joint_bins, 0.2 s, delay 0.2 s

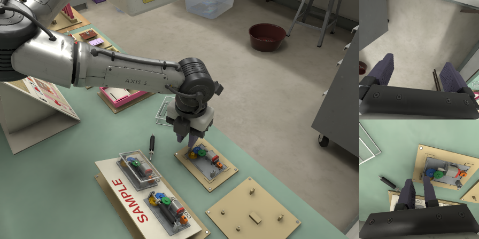R joints 93 47 -116 113 85 -71 -46, 454 -235 64, -6 -4 -100, 92 37 -7, 20. L joints 87 46 -74 71 84 -103 24, 625 384 253, 0 0 -100, 0 -100 0, 94. Torso joints 304. Camera 786 -500 571, -56 41 -72, 62 79 -3

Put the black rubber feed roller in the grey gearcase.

130 139 117 144 116 126 96 54 128 128 128 128 128 129 128 255 130
